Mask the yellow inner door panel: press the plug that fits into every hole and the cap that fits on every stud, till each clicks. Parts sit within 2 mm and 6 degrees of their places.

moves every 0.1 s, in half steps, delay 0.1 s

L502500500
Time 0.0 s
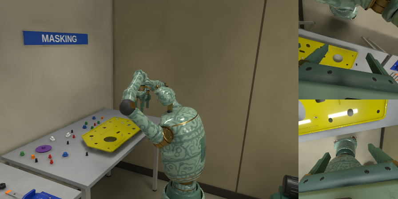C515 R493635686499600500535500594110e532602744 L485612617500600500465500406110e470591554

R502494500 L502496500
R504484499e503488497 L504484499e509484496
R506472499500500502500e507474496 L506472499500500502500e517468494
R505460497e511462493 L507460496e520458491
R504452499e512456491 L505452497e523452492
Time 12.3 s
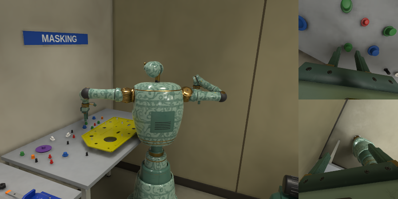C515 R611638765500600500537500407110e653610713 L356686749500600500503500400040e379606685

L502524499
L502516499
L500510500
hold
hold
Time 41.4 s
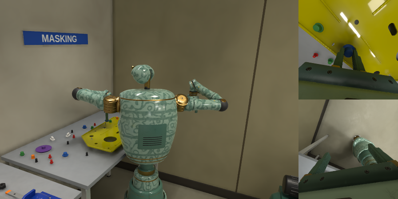C515 R591638700500600500537500407110e633610648 L417669713499600500521501402024e374599658

L605504484
L603504485
L603504485
L605504484
L605504484
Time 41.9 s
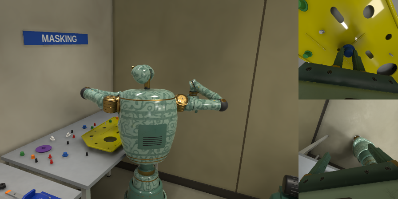C515 R591638700500600500537500407110e633610648 L446671709499600500521501402024e388601673

L600504484499500498500
L581504487
L556502492
L528500497
L508500498
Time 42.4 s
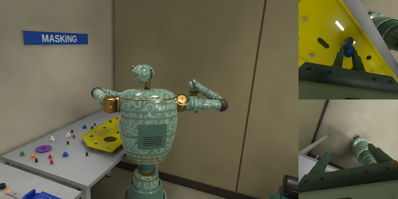C515 R591638700500600500537500407110e633610648 L468672706500600500521500402024e401603682

hold
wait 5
L499498498
hold
hold
hold
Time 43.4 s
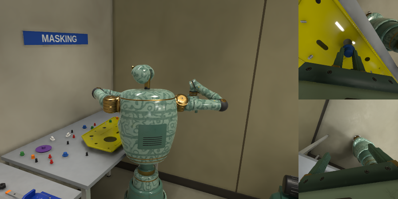C515 R591638700500600500537500407110e633610648 L468672705500600500521500402024e401604682

L505514504
L507528508
L506534506
L504534502
L503528501
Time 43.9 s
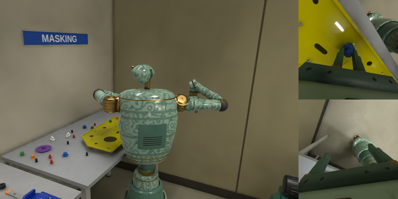C515 R591638700500600500537500407110e633610648 L470679707500600500520500402024e403608683

L502520499
L502516499
L500514500
L500512500
L500508500
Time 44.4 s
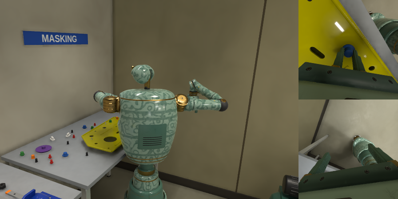C515 R591637699500600500537500407110e633610648 L470683707500600500520500402024e403610683

L500510500
hold
hold
L500504500499500498513
L500498500
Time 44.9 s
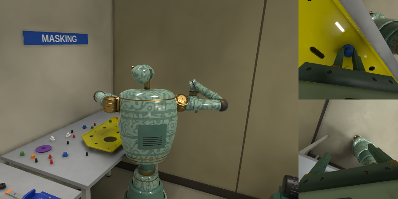C515 R591638699500600500537500407110e633610648 L470683707500600501520501402029e403610683

hold
L500492500
L499474498
L490456499500498500497
L456452493500488500500
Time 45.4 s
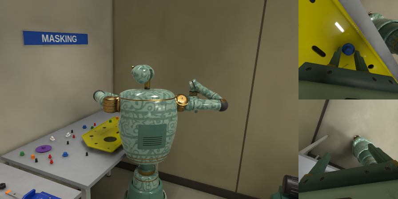C515 R591638700500600500537500407110e633610648 L469678707500600501521500402034e402607682

L421460485498478501500
L400476481498474501500
L394488479500472500500
L393494478499472503500
L393498478499472503500
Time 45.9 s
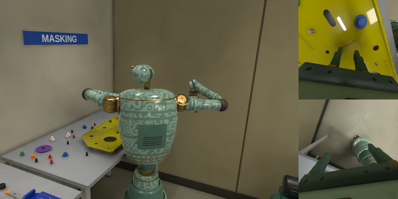C515 R591638700500600500537500407110e633610647 L443672702500600501544500410034e381603666

L393500480498472501500
L393500480498472501500
L393500480499472503500
L394502479499472503500
L394502479500472500500
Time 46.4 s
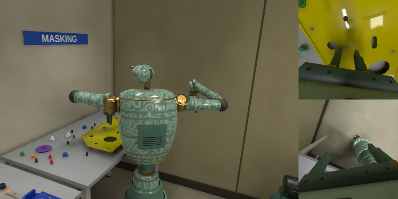C515 R591638700500600500537500407110e633610647 L414672696500600500566500425034e365603643

L394500479500472500500
L393498480499472503500
L393500480499472503500
L395500481499472503500
L394500479499472503500
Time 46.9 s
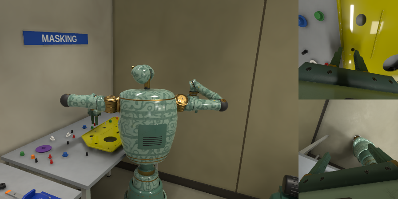C515 R591638700500600500537500407110e633610647 L384672691500600500584500445034e360604623

L393500480500472500500
L394500482500472500500
L395502481499472503500
L395508481499472503500
L397518480499472503500
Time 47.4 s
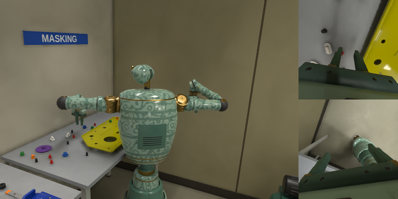C515 R591638700500600500537500407110e633610647 L355673685501600500595500470034e359605613

L403526481500472500500
L425530487500474500500
L448530491499474503500e498498513
L475518497499484503500
L493504500
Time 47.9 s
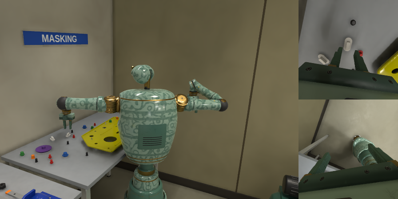C515 R591638700500600500537500407110e633610648 L337680682500600500600500492034e359606615

L500502500501500502500
L500500500
L500502500
L502516499
L503530498500498500500
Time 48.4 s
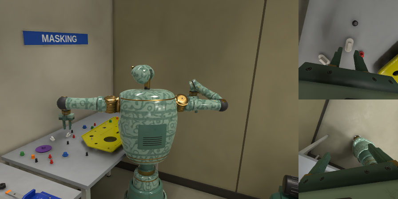C515 R591638700500600500537500407110e633610648 L337682682500600500600500492034e359606615

L503534498
L503534498
L502530499
L500522500
L499516498
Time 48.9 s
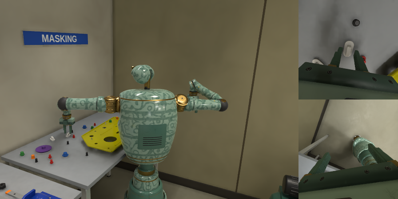C515 R591638700500600500537500407110e633610648 L337690681500600500600500493034e359608617

L500510500
hold
L500500500
L500500500500500500466
hold
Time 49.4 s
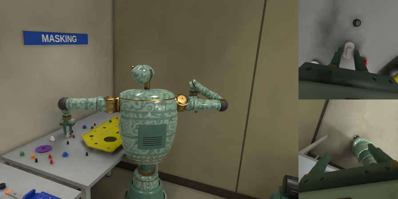C515 R591638700500600500537500407110e633610648 L337692681500600500600500493025e359608618

hold
hold
L501494497
L501476497
L503456501
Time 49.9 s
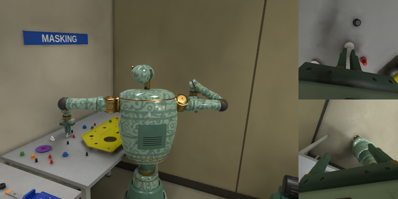C515 R591638700500600500537500407110e633610648 L337690681500600500600500493011e359608617

L520436507500502500500
L544428515500506500500
L567442523499508498500
L586464527497508499500
L597480533497508499500
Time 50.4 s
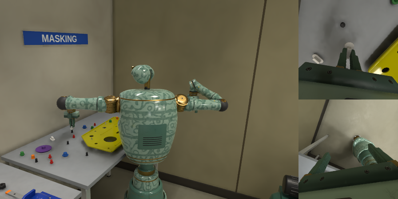C515 R591638700500600500537500407110e633610648 L351675686499600500599501488011e359605615

L599490534499508498500
L598496532501508497500
L598498532502508499500e505490548
L598498532500508500500
L598498532499508498500
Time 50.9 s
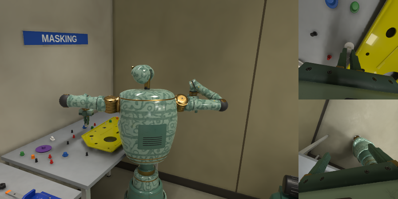C515 R591637700500600500537500407110e633610648 L378673695499600500598501481011e360603626

L598500532501508497500
L597498533502508499500
L597498530500508500500
L598498532499508498500
L597498533501508497500
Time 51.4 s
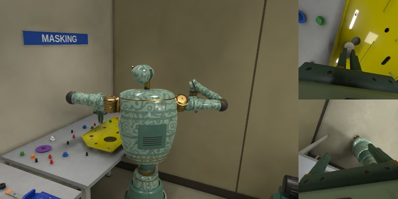C515 R591638700500600500537500407110e633610648 L406673705499600500596500473011e366603645

L597498533502508499500
L597498530500508500500
L597498533499508498500
L597498533501508497500
L597498533502508499500
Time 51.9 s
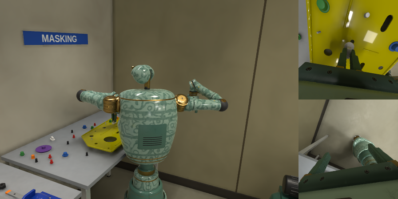C515 R591638700500600500537500407110e633610648 L433673714500600499594500466011e380605666

L597498533502508499500
L593498531502508499500
L575498525502508499500
L554498516502508499500
L528498509
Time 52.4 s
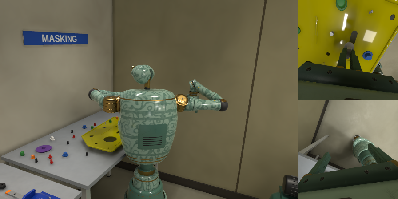C515 R591638700500600500537500407110e633610648 L455672722500600500591500459011e397605679

hold
hold
hold
L504512514
L508524525
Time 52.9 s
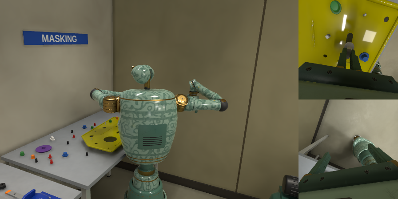C515 R591637700500600500537500407110e633610648 L457673723500600500591500458011e399606680

L509534523
L505536513500500500500
L503530505
L500522500
L499518498
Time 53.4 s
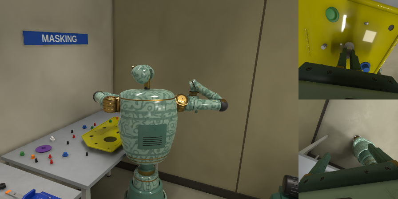C515 R591638700500600500537500407110e633610648 L458682727500600500591500458011e403611682

L497514499
L497514499
L497516499
L497516499
hold
hold
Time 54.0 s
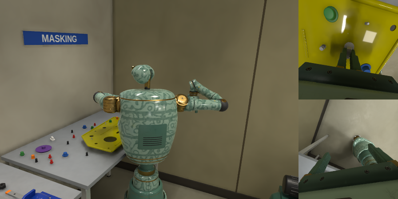C515 R591638699500600500537500407110e633610648 L458683727500600500591500458011e403612682

L497508499500500500523
L497500499
L500494500
L501488497
L496472498
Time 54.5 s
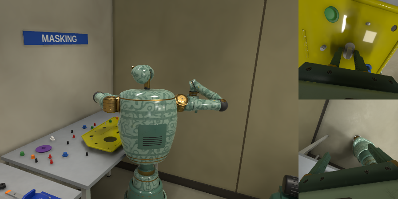C515 R591638700500600500537500407110e633610648 L458682727500600500591500458034e402611682

L487456498
L454458497
L417466494
L399478491
L395488488
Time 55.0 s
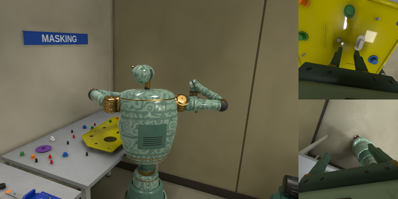C515 R591638700500600500537500407110e633610648 L442673725500600501591500458034e391605675

L396496486
L396498486
L395498484
L396500483
L395500481
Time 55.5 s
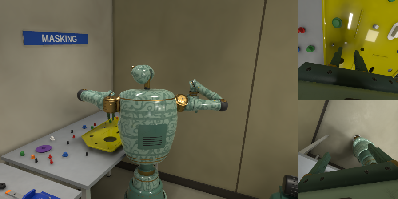C515 R591638700500600500537500407110e633610648 L413672721501600500591500458034e375603660

L397500480
L398500477
L395500477
L397500476
L398498475
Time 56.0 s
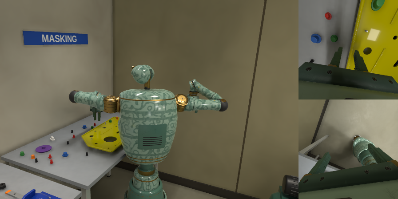C515 R591638700500600500537500407110e633610648 L384672715501600500591499458034e367603646

L399498472
L398500470e486492462
L397504468
L401508466
L402520465
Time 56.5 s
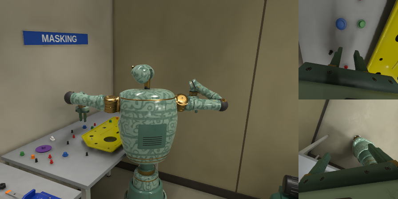C515 R591638700500600500537500407110e633610647 L356673707501600500591499458034e363603636

L408528467
L428530473
L454528481
L479516492
L493504497
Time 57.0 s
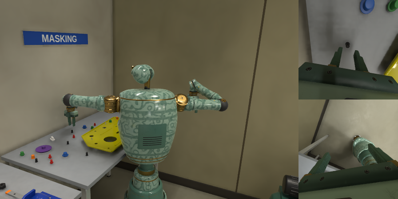C515 R591638700500600500537500407110e633610647 L339680700501600500591499458034e362606634

L500500500501500502500
hold
hold
L500516500
L502534499
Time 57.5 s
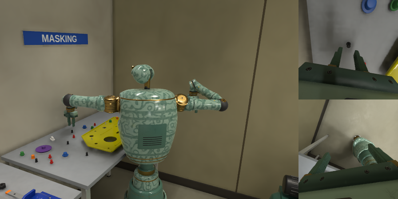C515 R591638700500600500537500407110e633610647 L339682700500600500591500458034e362607634

L502540499
L500538500
L500530500
L500524500
L502516499
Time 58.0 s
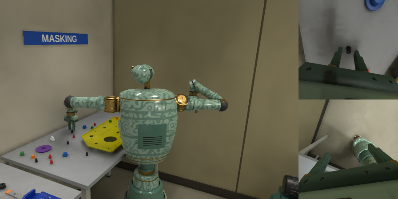C515 R591638700500600500537500407110e633610647 L339691700500600500591500458034e363611637

L502510499
hold
hold
L499500498500500500466
hold
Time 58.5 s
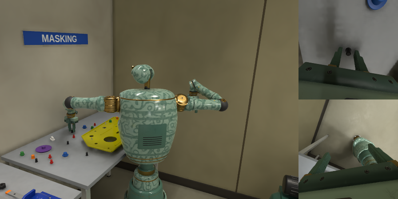C515 R591638700500600500537500407110e633610647 L339693700500600500591500458022e363611637

hold
L500498500
L500494500
L500476500
L503452501
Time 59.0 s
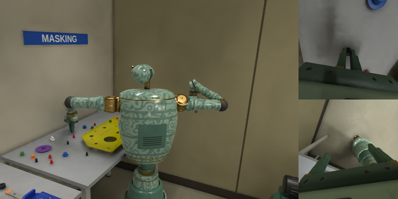C515 R591638700500600500537500407110e633610647 L339691700500600500591500458012e363610636

L519428505
L539416514
L564430522
L586454530
L598472535
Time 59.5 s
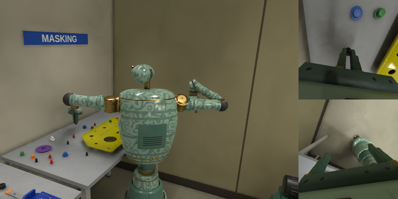C515 R591638700500600500537500407110e633610647 L352673705500600500591500458012e362604634

L602484537e511486533
L603492536
L602498534
L602502534
L602502534
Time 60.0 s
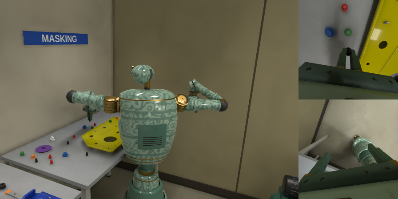C515 R591638700500600500537500407110e633610648 L381671715500600500591500459012e366602645

L602504534
L598510535
L578512528
L555512518
L528508509
